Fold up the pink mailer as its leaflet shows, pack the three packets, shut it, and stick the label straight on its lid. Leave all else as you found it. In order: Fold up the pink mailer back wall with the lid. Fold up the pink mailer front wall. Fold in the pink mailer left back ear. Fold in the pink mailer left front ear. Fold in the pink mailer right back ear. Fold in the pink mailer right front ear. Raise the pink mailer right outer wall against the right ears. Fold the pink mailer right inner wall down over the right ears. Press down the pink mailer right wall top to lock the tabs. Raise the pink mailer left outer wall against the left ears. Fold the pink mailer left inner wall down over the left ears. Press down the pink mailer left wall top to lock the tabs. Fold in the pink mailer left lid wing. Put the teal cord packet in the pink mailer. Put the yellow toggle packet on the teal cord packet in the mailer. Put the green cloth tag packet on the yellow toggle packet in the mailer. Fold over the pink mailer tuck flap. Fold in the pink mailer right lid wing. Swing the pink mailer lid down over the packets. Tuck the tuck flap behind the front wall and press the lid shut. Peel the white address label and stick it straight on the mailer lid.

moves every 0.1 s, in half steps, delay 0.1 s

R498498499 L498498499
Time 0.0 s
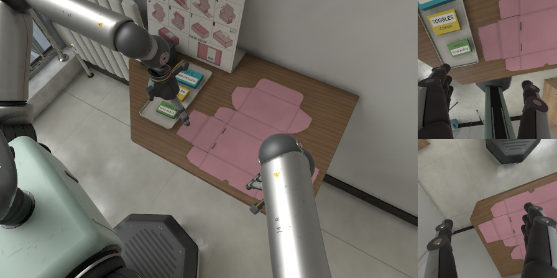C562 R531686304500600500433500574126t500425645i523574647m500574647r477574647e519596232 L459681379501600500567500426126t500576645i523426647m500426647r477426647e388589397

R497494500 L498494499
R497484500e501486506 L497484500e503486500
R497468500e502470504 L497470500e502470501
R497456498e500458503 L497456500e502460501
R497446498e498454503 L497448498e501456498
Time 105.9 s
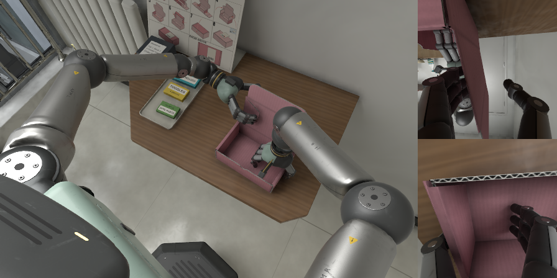C562 R538722341498600501419498559084t500448645i523550647m500550647r477550647e556614277 L527689380578521441562487577060t500539645i523460647m500462647r477462647e411633376

L467502490495498503500t500507500i500498500m500493500r500494500
L442504493490498507500t500510500i500492500m500490500r500490500
L424504511485500510500i500491500
L412504527486502517500i500492500
L406504537499500528500t500503500i500496500
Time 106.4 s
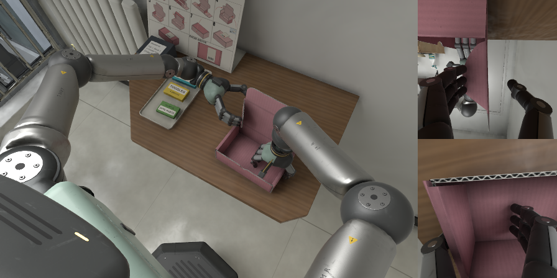C562 R538722341498600501419498559084t500448645i523550647m500550647r477550647e556614277 L511690382577522440562499579078t500548645i523452647m500452647r477452647e400631376

L406502540511496537500i500499500
Ri500504500m500499500 L402502542521492543500
R501502493 L409506549527492547500
R503480489 L423514569532494551500
R506452485 L440520582534498550500e544446510
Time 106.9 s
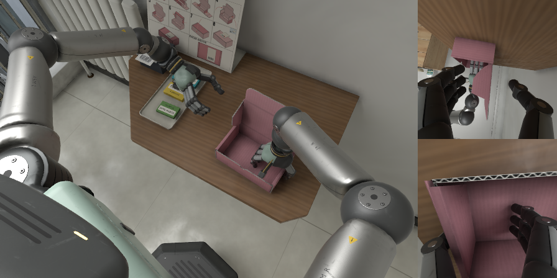C562 R538721340499600500419499559084t500448645i523552647m500550647r477549647e556613277 L486693396564561453554507584080t500550645i523451647m500452647r477452647e390611376

R509426484499502498500i500499500r500501500 L448518589536500549500e565464510
R512416480500506500500i500497500 L447520592537498551500e573474513
R515414478502510508500m500501500 L451520590537498551500e582484513
R523418476507518517500 L450522593537498552500e595496508
R533434473511530528500 L451524590537498551500e596506505
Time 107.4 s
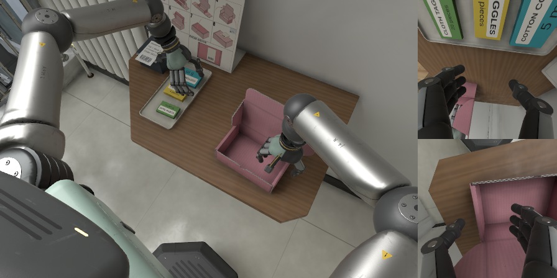C562 R542700336494600503425493565084t500448645i523550647m500550647r477550647e565601266 L471700422529593479550504587080t500550645i523451647m500452647r477452647e407605379

R540444474513538536500 L458522582532498546500e596512505
R542452473516540542500 L465518569528498539500e589522497
R539456472516540542500 L476514547522498529500e568524495
R539454475517542541500 L487504523513500516500e541514496
R537456476517542541500
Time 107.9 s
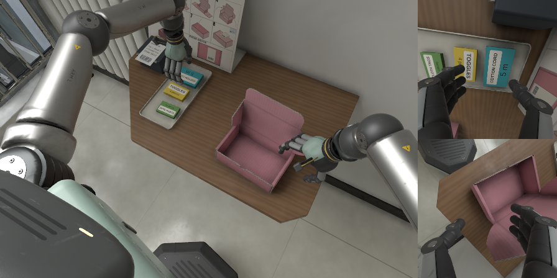C562 R552686330464590525461461584084t500448645i523550647m500550647r477550647e581605238 L462705439501600500548500588080t500550645i523451647m500452647r477452647e423608378

R537458471516542542500
R539454475517540541500e518534399
R538462477516540542500e511532407 L503500496500500500500
R535464485514540543500 L501500497
R529472495512538543500
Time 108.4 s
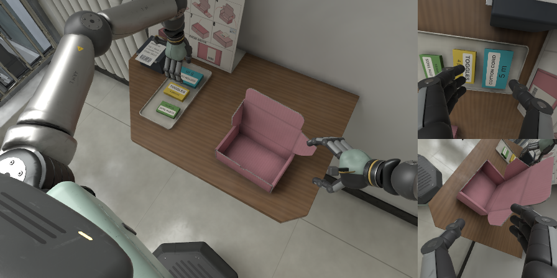C562 R561676325450570551508445583084t500448645i523550647m500550647r477550647e586613215 L462705439500600500548500588080t500550645i523451647m500452647r477452647e424608378

R527478508510538544500
R520492521507536546500
R518498533506534549500
R515506544504532550500
R511510549503530548500
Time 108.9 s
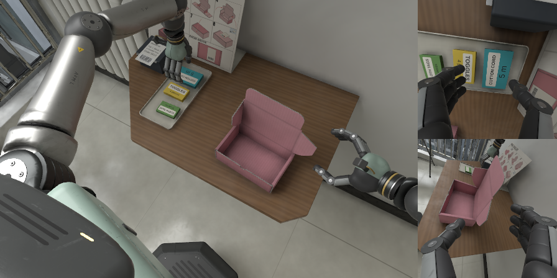C562 R568672331447543573557454568084t500448645i523550647m500550647r477550647e585626204 L462705439500600500548500588080t500550645i523451647m500452647r477452647e424608378

R508512548502528546500
R507508537502522538500
R503504519
hold
R498498496500500500500
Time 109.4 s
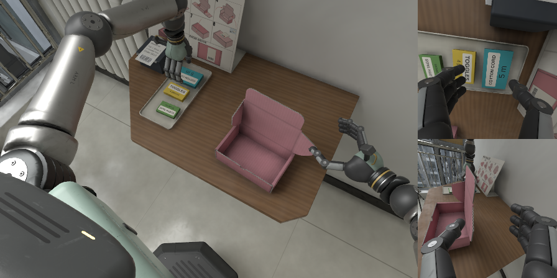C562 R570674341450526583579475556084t500448645i523550647m500550647r477550647e582638207 L462705439500600500548500588080t500550645i523451647m500452647r477452647e424608378

hold
R499498498
hold
hold
R496496500 L497498495
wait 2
